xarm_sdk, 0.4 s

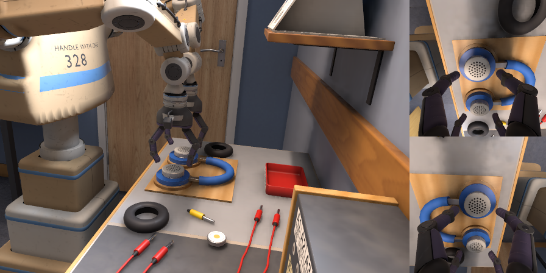R 366 -67 64, 0 0 -100, -100 0 0, 70, tips 0 -44 146, 0 43 146. L 366 68 66, 0 0 -100, 100 1 0, 70, tips 0 44 146, 0 -43 147. Base. Camera 557 -835 419, -14 93 -34, 98 17 6
right.set_servo_cartesian([365.7, -67.4, 64.4, -179.9, -0.2, -89.9])
right.set_gripper_position(474)
right.move_thumb(0.0, -43.9, 146.1)
right.move_index(0.0, 43.1, 146.4)
left.set_servo_cartesian([365.9, 67.6, 65.7, -180.0, 0.0, 90.3])
left.set_gripper_position(472)
left.move_thumb(0.0, 44.0, 146.3)
left.move_index(0.0, -42.6, 146.8)
base.move(0.0, 0.0, 0.0)

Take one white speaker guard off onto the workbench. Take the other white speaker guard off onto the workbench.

right.set_servo_cartesian([366.4, -68.2, 50.2, -179.8, -0.1, -89.9])
right.set_gripper_position(478)
right.move_thumb(0.0, -44.2, 146.1)
right.move_index(0.0, 43.3, 146.3)
left.set_servo_cartesian([364.9, 68.0, 50.4, -179.9, 0.0, 90.3])
left.set_gripper_position(477)
left.move_thumb(0.0, 44.0, 146.4)
left.move_index(0.0, -43.2, 146.8)
